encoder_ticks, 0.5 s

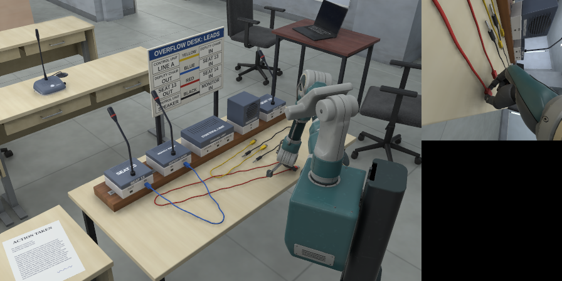R joints -43 119 -31 111 24 -56 115, 248 -617 16, -41 -47 -78, 74 -67 1, 5, tips 15 31 125, 15 60 126, 6 43 74, -10 40 66, -22 39 59. Torso joints 650. Base. Camera -28 891 1128, 34 -77 -55, -91 -41 0
1560,3402,1690,3312,2323,1413,3352,5,15,31,125,15,60,126,6,43,74,-10,40,66,-22,39,59,650,0,0,2048

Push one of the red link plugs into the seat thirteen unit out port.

1709,3576,1616,3343,2449,1541,3266,0,18,57,114,20,35,115,6,43,68,-10,40,60,-20,39,55,651,0,0,2048
